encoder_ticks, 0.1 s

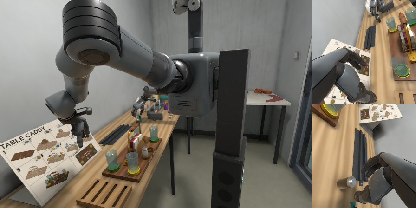R joints 27 44 -21 83 74 -61 -69, 650 -283 105, 33 -9 -94, 26 97 0, 48, tips 16 14 123, 26 79 124, 6 79 125, -13 40 67. L joints 49 117 -68 130 122 -30 -35, 439 349 230, -1 0 -100, -71 71 0, 72, tips 17 -2 123, 28 -90 125, 6 -91 124, -13 -40 66. Torso joints 739. Base. Camera -183 691 545, 53 -80 -27, -84 -53 -6
2353,2546,1806,2992,2888,1357,1262,48,16,14,123,26,79,124,6,79,125,-13,40,67,2602,3380,1277,3533,3431,1712,1653,72,17,-2,123,28,-90,125,6,-91,124,-13,-40,66,739,0,0,2048

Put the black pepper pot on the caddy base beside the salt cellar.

2345,2534,1798,2979,2879,1376,1256,48,16,14,123,26,79,124,6,79,125,-13,40,66,2602,3380,1277,3533,3431,1712,1653,73,17,-2,123,28,-91,125,6,-92,124,-13,-40,67,739,0,0,2048
